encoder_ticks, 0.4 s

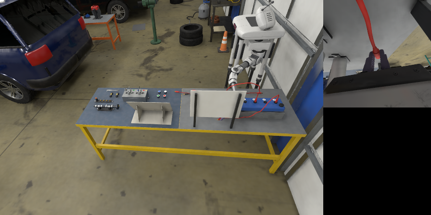R joints 51 90 -106 55 -116 70 -98, 889 -397 54, 20 -53 -82, 94 35 0, 17. Torso joints 638. Base. Camera 2075 -694 1356, -70 -16 -69, -13 99 -10
2633,3076,846,2677,728,2841,938,17,638,0,0,2048

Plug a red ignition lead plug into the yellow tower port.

2686,3105,923,2781,741,2887,1074,0,639,0,0,2048
